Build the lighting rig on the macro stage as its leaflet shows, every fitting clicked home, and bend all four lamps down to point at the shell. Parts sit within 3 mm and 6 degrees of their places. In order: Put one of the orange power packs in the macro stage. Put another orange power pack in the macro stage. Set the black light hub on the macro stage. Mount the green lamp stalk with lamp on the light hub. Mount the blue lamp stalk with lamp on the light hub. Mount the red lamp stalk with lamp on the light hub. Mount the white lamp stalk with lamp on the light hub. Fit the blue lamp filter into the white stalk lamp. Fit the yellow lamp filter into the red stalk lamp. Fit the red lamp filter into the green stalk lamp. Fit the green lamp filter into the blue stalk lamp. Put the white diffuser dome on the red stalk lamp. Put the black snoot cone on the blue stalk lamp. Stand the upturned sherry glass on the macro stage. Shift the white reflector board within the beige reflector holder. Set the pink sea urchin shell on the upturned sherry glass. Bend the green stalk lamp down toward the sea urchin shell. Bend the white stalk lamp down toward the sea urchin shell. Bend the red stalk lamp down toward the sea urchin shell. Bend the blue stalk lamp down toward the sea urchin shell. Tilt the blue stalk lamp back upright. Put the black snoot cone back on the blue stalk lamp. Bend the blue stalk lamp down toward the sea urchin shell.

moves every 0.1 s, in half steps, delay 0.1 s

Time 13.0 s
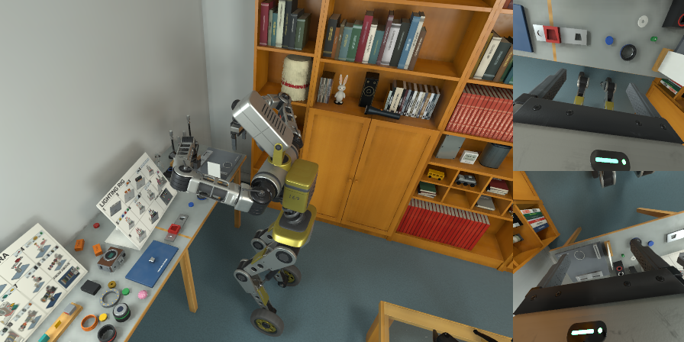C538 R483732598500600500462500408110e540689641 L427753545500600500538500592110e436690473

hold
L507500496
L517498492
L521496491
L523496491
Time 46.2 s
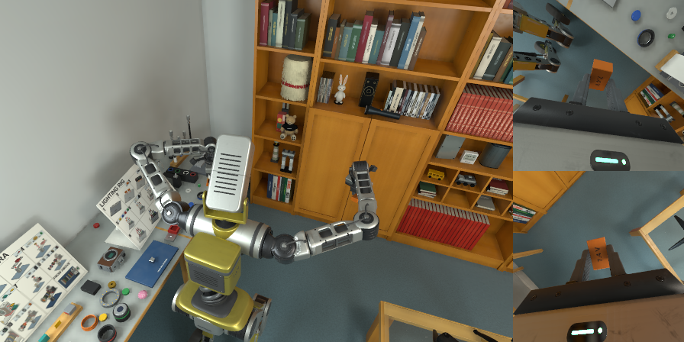C538 R629748521524594524571500430030e603705434 L456747536500600500497500600030e385691511

B570499488
B569499488
B567500488
B563500488
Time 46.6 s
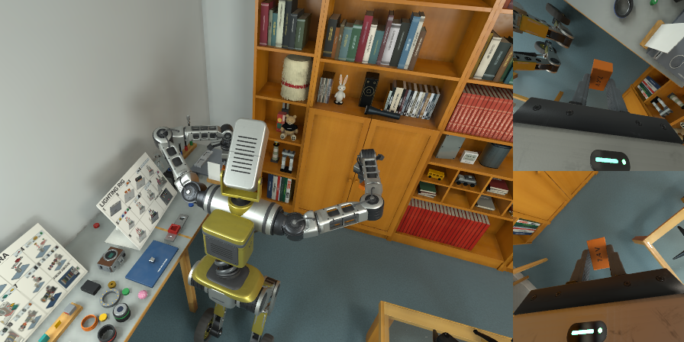C538 R644748543525594523569500427030e615705457 L472747565500600500501500600030e400691543

B558499489
B553499491
B546500492
B539500493
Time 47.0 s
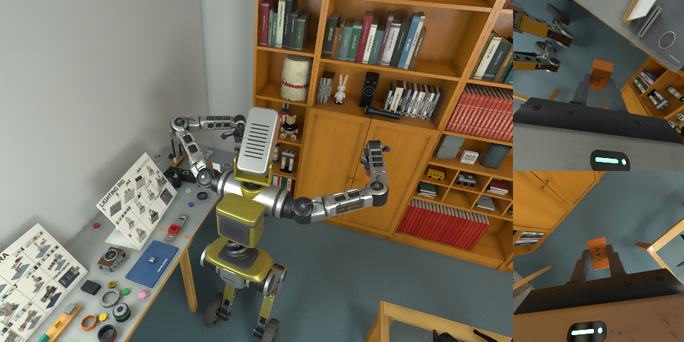C538 R657748561525594523566500425030e625705476 L486747587500600500504500600030e414691569

B531500495
B522500496
B513500497
B505500499
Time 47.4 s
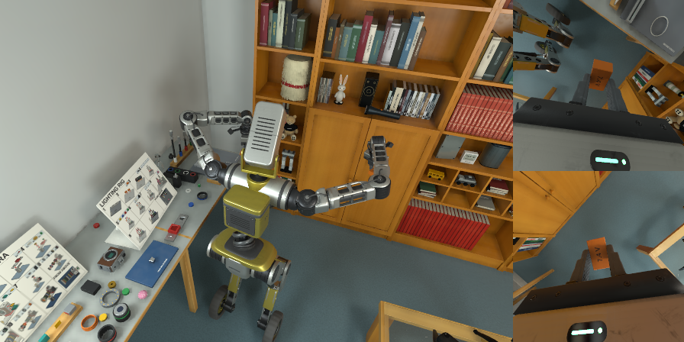C538 R663748569526594522565500424030e631705487 L492747599500600500506500600030e421691583

B502500505
B503500512
B506500519
B508500527
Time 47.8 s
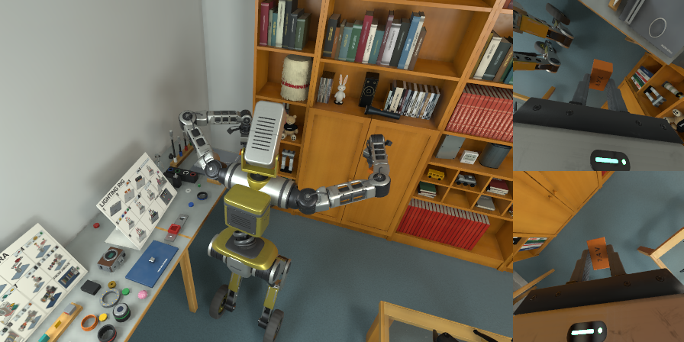C538 R662748574525594523567500426030e632705490 L491747599500600500504500600030e421691583

R499500502 B511500534
L498500500 B513500541
R498500502 B514501548
B516501555
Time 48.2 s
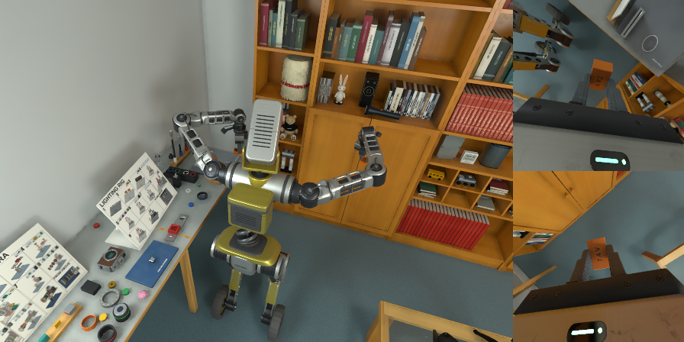C538 R654748595523594525574500433030e633705507 L481747602500600500493500600030e414691579

R498498500 B518501560
B519501565
R500500502 B520501570
L498498498 B522502575
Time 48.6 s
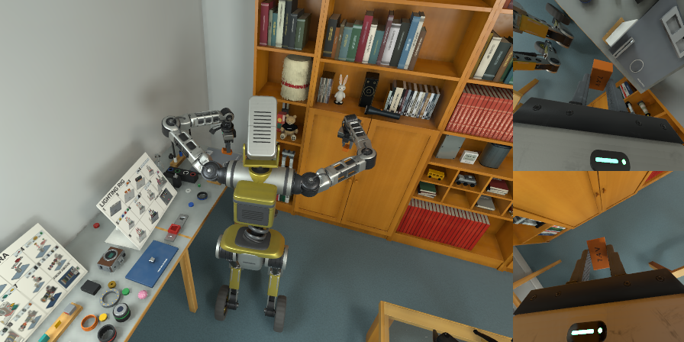C538 R635748628518594529585500448030e631705536 L464747603500600500475500597030e403691568

B523502578
R498500502 B524502581
B524502583
B524502584
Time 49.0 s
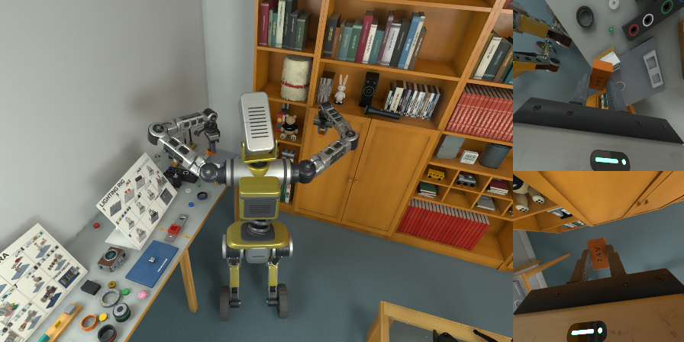C538 R603748665510594532595500470030e621705574 L443747599500600500453500588030e391691552

B525502585
B525502585
B525502584
B524502582
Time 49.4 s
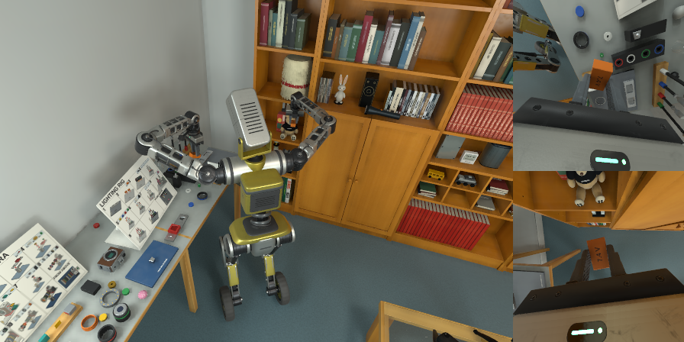C538 R560748694502594534600500494030e600705610 L421747591500600500432500573030e383691532

B523501580
B522501578
R501498498 B522501575
B521502570
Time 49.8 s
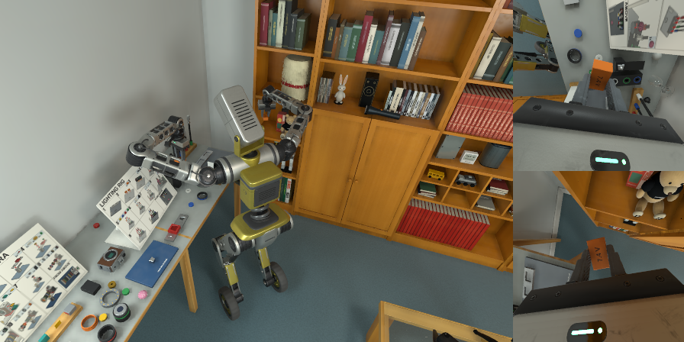C538 R514748711494594533598500518030e573705640 L404747577500600500417500555030e381691511

B519502565
B517501560
B515500554
R503500500 B514500547
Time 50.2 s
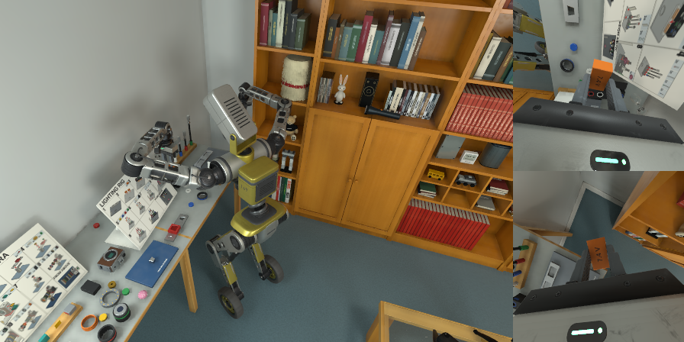C538 R476748716488594532593500536030e545705658 L392747564500600500408500538030e383691494

B512501541
L500500500 B510501534
R502498499 B508500527
L501500502 B506500519
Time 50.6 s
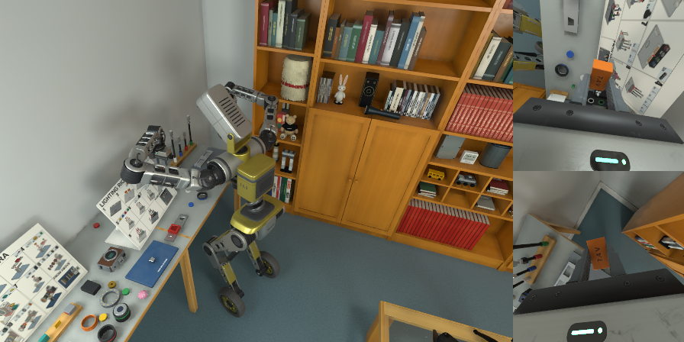C538 R452748716484594530588500547030e527705667 L387747555500600500404500527030e386691484

B503500511
R503500501
hold
L501498502
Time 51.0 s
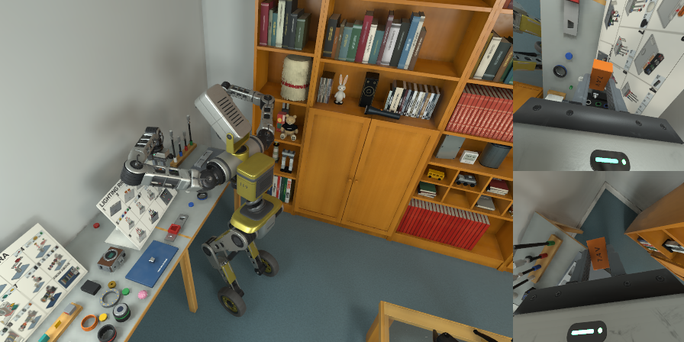C538 R447748715483594530587500549030e521705669 L386747553500600500403500525030e387691481

hold
hold
hold
L509506527502500499500
L517514554504502498500
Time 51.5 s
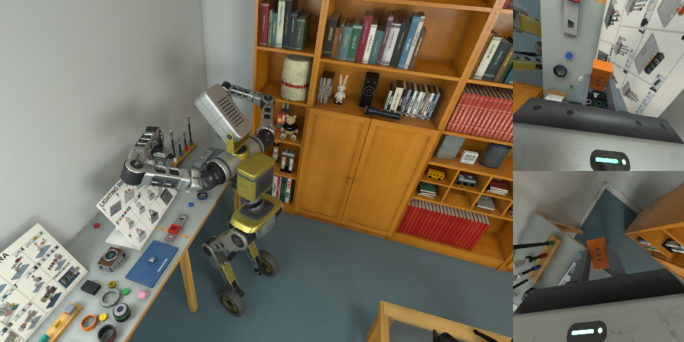C538 R447748715483594530587500549030e521706669 L386747554500600500403500525030e387691481

L524520580508502498500
L528524593510502497500
L532526601510502497500e490486589
L533526602510502497500e496488592
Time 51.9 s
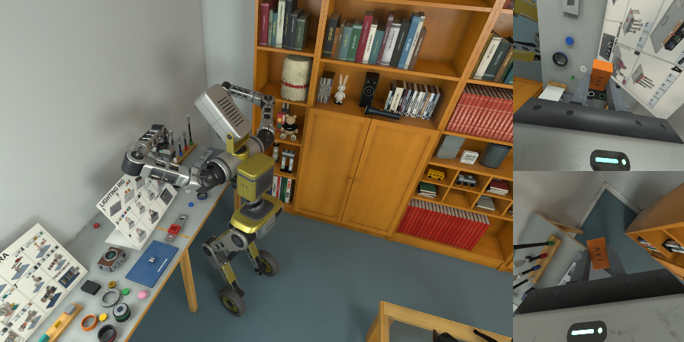C538 R447748715483594530587500549030e521705669 L390751569501600504403500526030e384688495

L533526602510502497500e500496590
L532526601512502496500e502506589
L532526601512502496500
L530524601511502499500
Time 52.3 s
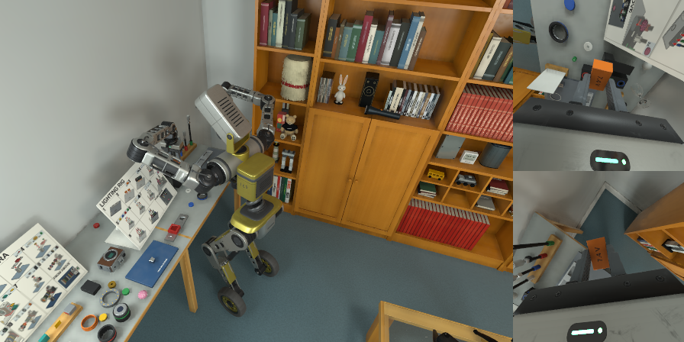C538 R447748715483594530587500549030e521706669 L397756590504599510404501527030e383687515

L531524603511502499500
L533526602510502497500
L530526601510502497500
L530524601512502498500
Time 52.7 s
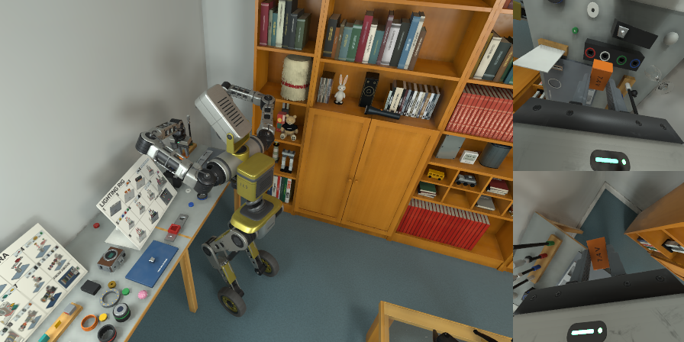C538 R447748715483594530587500549030e521706669 L404762612506598517404501529030e386692534

L530524601512502498500e533528580
L530526601511502499500
L530526601511502499500
L528532598511502499500
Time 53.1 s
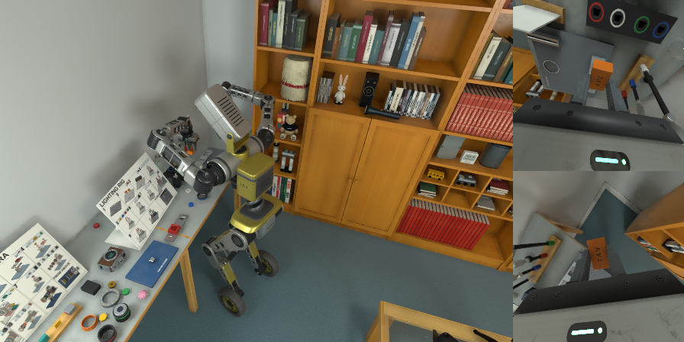C538 R447748715483594530587500549030e521705669 L411768633508597523405501530030e393699551

L524552580510500497500
L517574559510500497500
L506588533509502500500
L500590513507502501500
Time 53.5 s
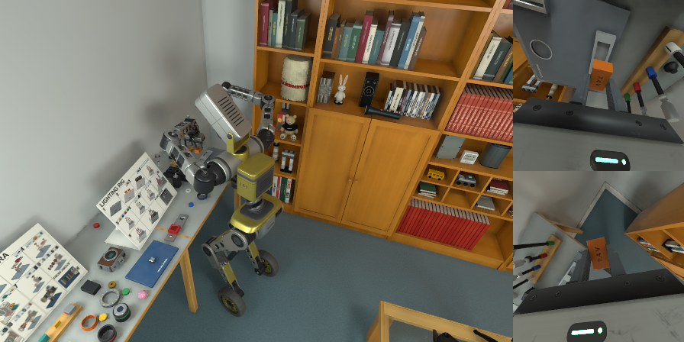C538 R447748715483594530587500549030e521705669 L417779651511595529405501531030e401711564

L498576501504500500500
L499556498
L497530499
hold
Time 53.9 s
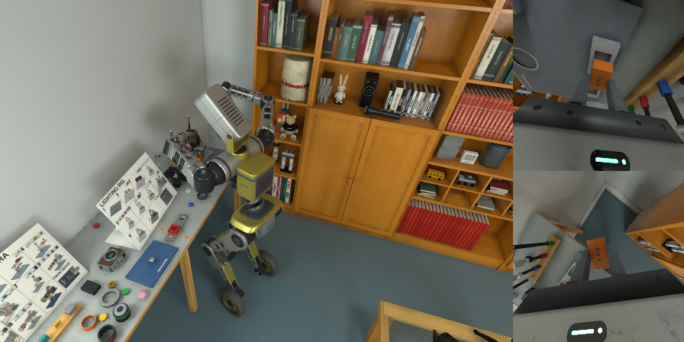C538 R447748715483594530587500549030e521705669 L417795652511594533405500532030e402721566

hold
hold
L502508499
L502516499
L502522499
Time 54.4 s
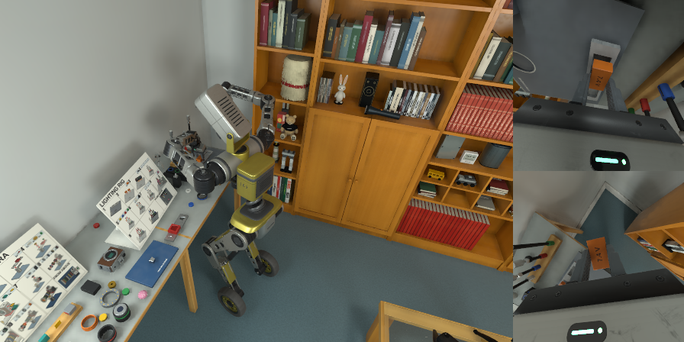C538 R447748715483594530587500549030e521705669 L417797652511594533405500532030e402722566

L500522500
L500524500
L500526500
L500524500
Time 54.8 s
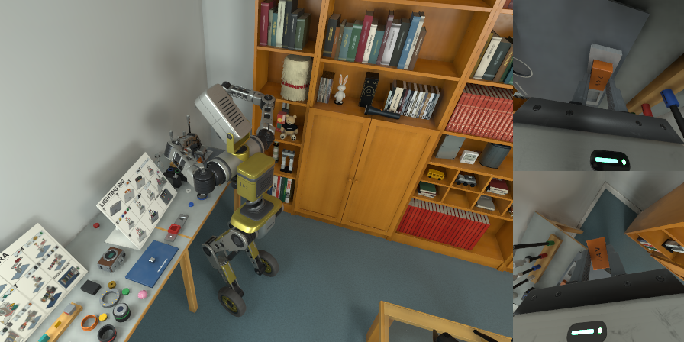C538 R447748715483594530587500549030e521705669 L417801652511594533405500532030e402724567

L500520500
hold
hold
L499506498
L499500498
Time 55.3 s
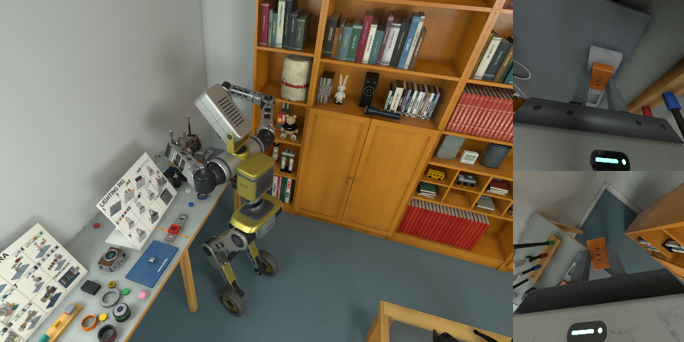C538 R447748715483594530587500549030e521705669 L417802652511594533405500532030e403725567

L500498500
hold
hold
hold
L500498500500500500515
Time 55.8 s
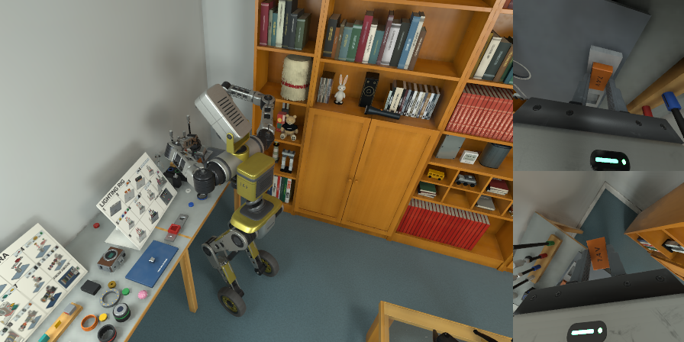C538 R447748715483594530587500549030e521705669 L417802652511594533405500532030e403725567

hold
hold
hold
L498488496
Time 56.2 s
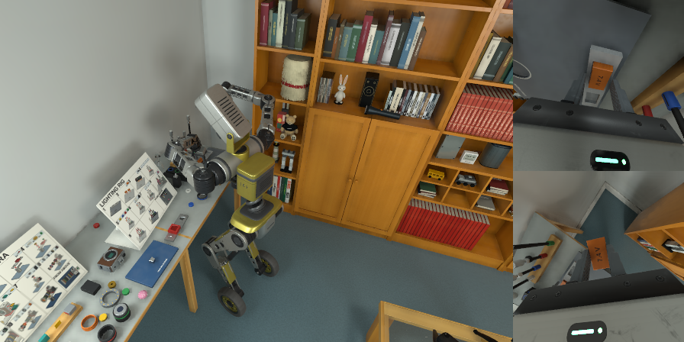C538 R447748715483594530587500549030e521705669 L417802652511594533405500532045e403725567

L497466495
L490444480
L476432458
L464426440e453426444
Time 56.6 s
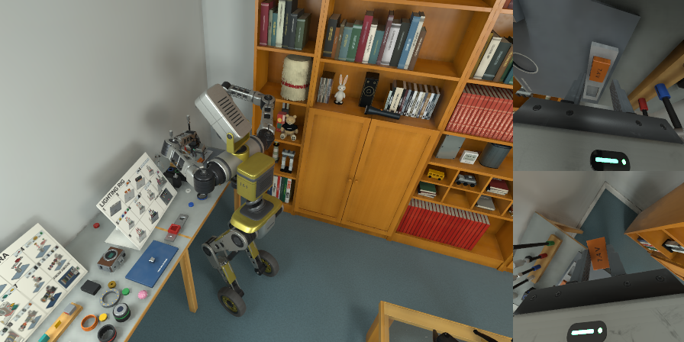C538 R447748715483594530587500549030e521705669 L416793649511594533405500532045e400720565

L463424434e454430434
L464424431
L464424431
L461424430
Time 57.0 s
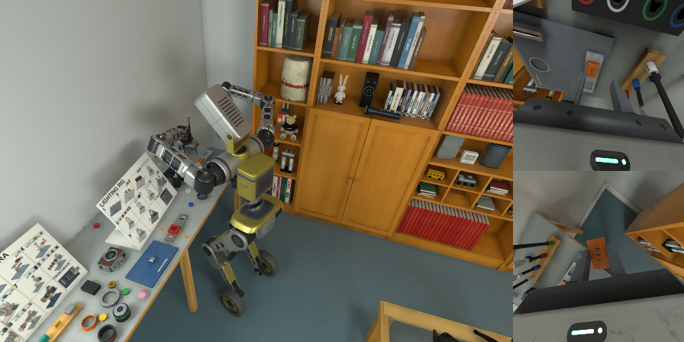C538 R447748715483594530587500549030e521706669 L408777635511594533405500532045e390706551

L460426428
L459432426
L458438423
L455446418
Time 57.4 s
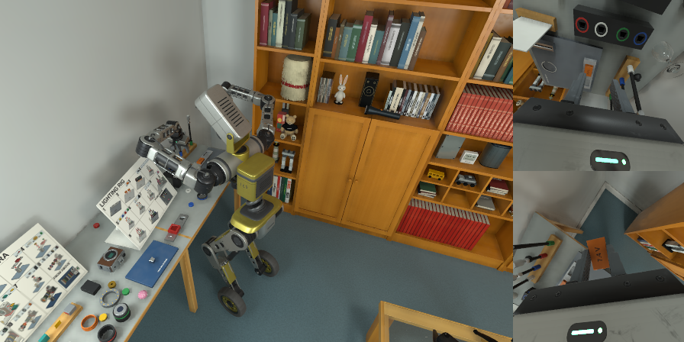C538 R447748715483594530587500549030e521706669 L399762620511594533405500532045e384697534

L452454412e486482408
L450464409
L449474407
L448484405
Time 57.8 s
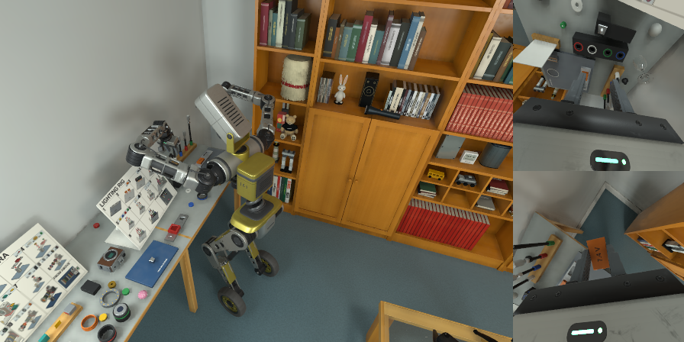C538 R447748715483594530587500549030e521705669 L389752601511594533405500532045e380693514

L447492406
L446498404
L447504403e512522415
L453506414
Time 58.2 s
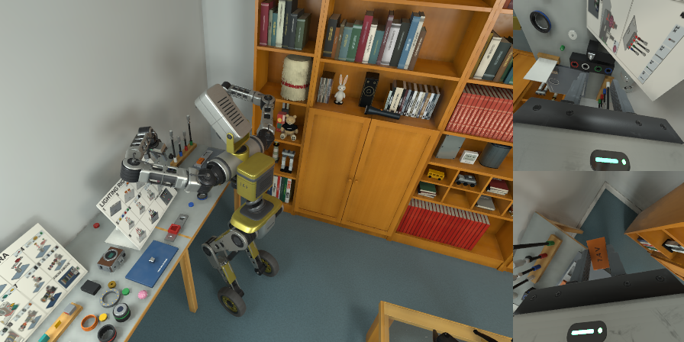C538 R447748715483594530587500549030e521705669 L377751581511594533405500532045e380698493

L462506432
L474504455
hold
L498500496
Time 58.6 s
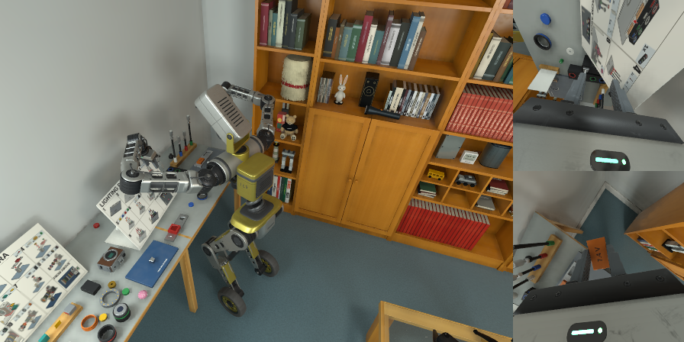C538 R447748715483594530587500549030e521706669 L371752568511594533405500532045e382702480

hold
hold
R490512480500510500500
R478526457497522499500
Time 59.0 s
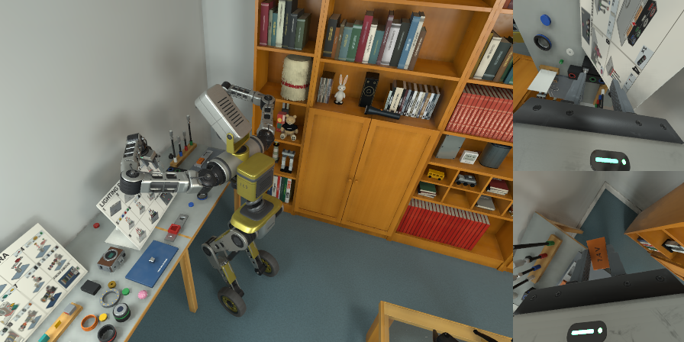C538 R447748715483594530587500549030e521706669 L371752568511594533405500532045e383702480

R466538439497530499500
R460544428497536499500
R458548425497540499500
R458548423497542499500
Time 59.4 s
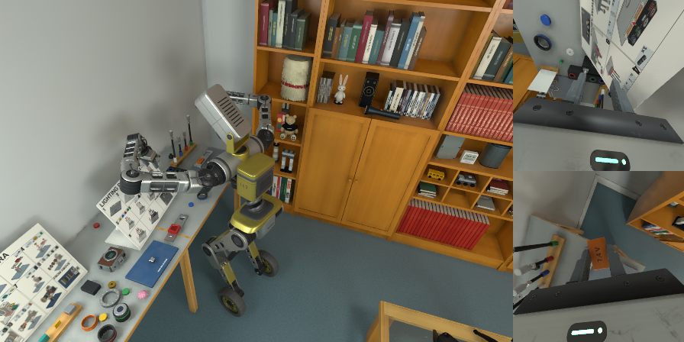C538 R439757702491595531596500527030e516706669 L371752568511594533405500532045e383702480

R458548423497542499500e438496494
R458548423500540500500e432496490
R458548423502540499500
R461552426502540499500
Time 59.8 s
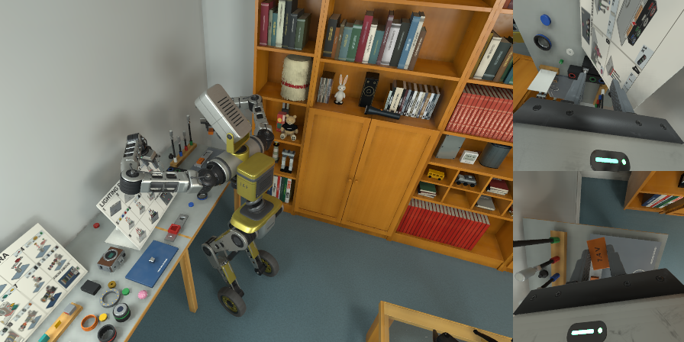C538 R430767685501595532600500497030e503705668 L371752568511594533405500532045e383702480

R469566440503536501500
R478582457503530501500
R489590479501522502500
R497586495500514500500
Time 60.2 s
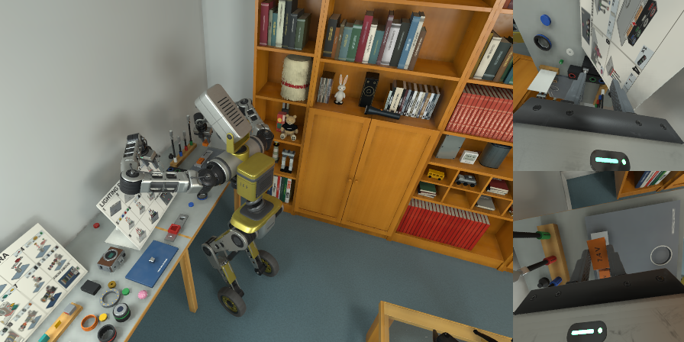C538 R424782674510594532596500473030e489710665 L371752568511594533405500532045e383702480

R501570502
R500552500501502502500
R500528500
R500508500500500500500
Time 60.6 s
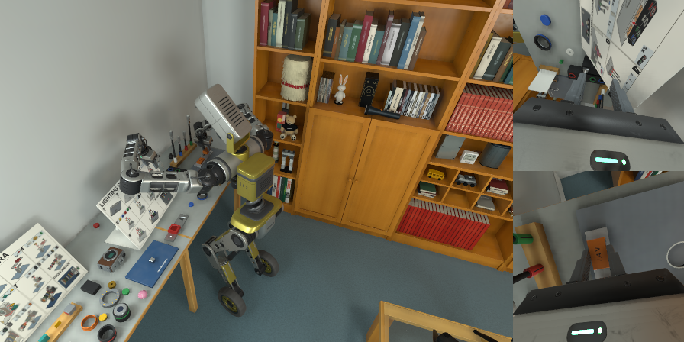C538 R424796673511594532595500468030e485718664 L371752568511594533405500532045e383702480

hold
hold
R499508498
R501516497
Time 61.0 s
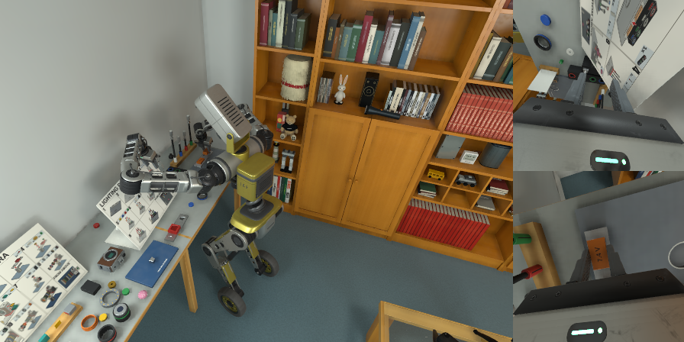C538 R424797673511594532595500468030e485719664 L371752568511594533405500532045e383702480

R502522499
R500520500
R500522500
R500526500
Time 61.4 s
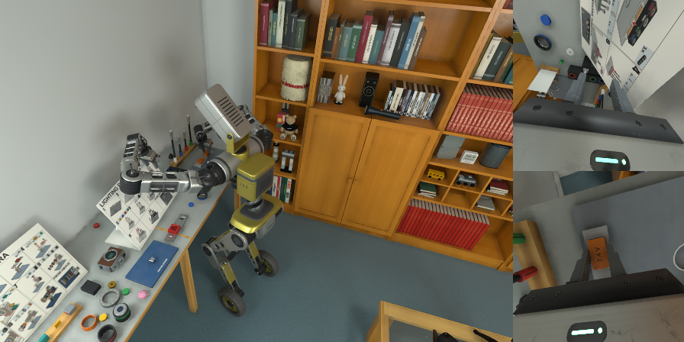C538 R424800673511594533595500468030e484721664 L371752568511594533405500532045e383702480

R500524500
R500520500
hold
hold
R500506500e497494499 Le500502500
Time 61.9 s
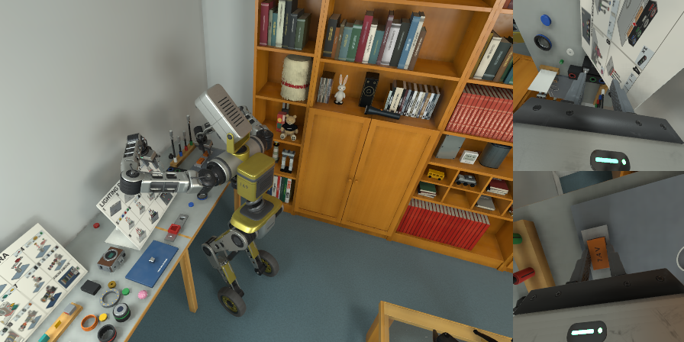C538 R424802673511594533595500468030e484722664 L371752568511594533405500532045e383702480

R500500500
R500498500
hold
hold
hold
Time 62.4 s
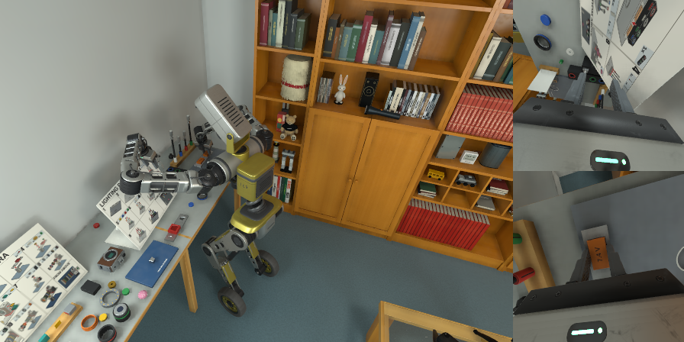C538 R424802673511594532595500468030e484721664 L370752568511594533405500532045e383703480

R500498500500500500515
hold
hold
hold
R500494500
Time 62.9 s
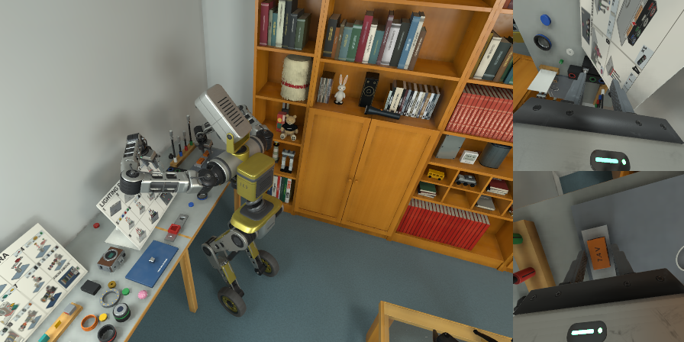C538 R424802673511594532595500468045e484721664 L371752568511594533405500532045e383702480

R500484500
R500476500
R500474500
R502480499
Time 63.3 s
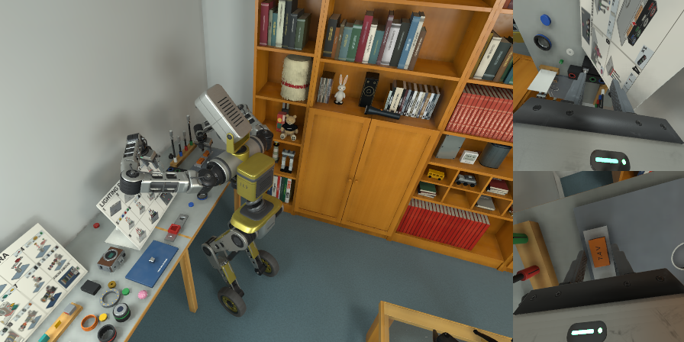C538 R424798673511594533595500468045e484719664 L371752568511594533405500532045e383703480

hold
R500498500
hold
hold
R498470496496488497533
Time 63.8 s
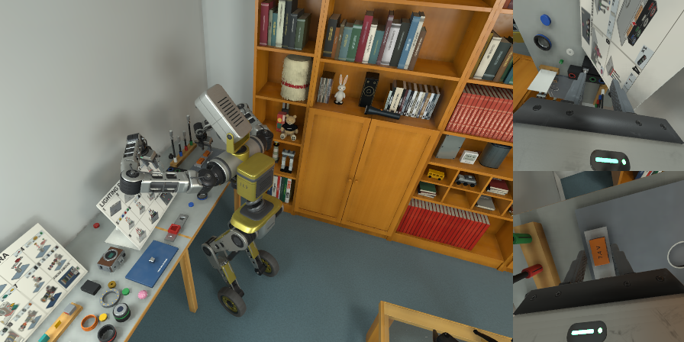C538 R424796673511594532595500468045e485718664 L371752568511594533405500532045e383703480

R495440491492474493500
R487422475488460490500
R477426456485450488500
R462444432483444489500
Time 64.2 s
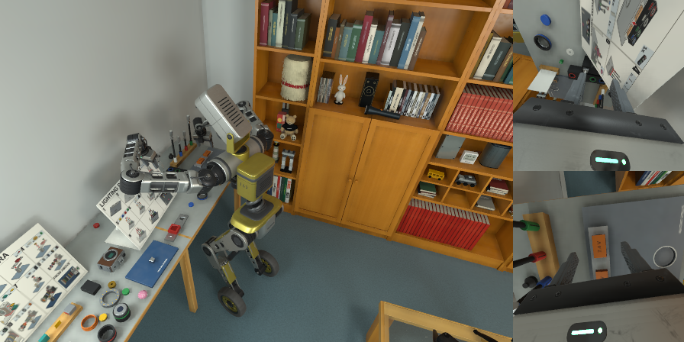C538 R423786671510595529599495485078e486713664 L371752568511594533405500532045e383703480

R453466414483444489500
R449486402484444490500
R447494399485446492500
R446498397486446494500
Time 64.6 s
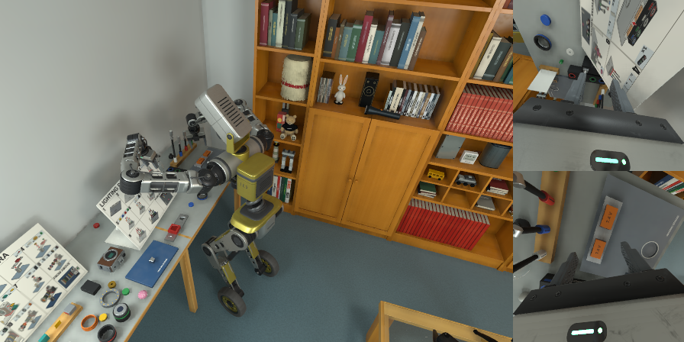C538 R414777654507598521595488527078e479710660 L371752568511594533405500532045e383703480

R445496398484444495500e442502458
R445498398485444497500
R446498402486444498500
R452508412486444498500
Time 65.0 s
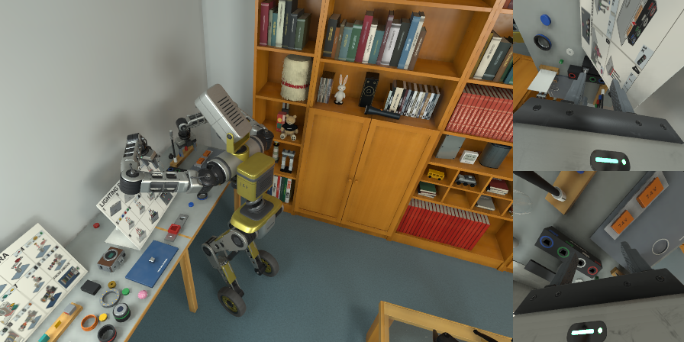C538 R402776632504599512576489564078e466711651 L371752568511594533405500532045e382702480

R460518428487444500500
R477538456488444502500
R491552482488448504500
R499558498492466502500
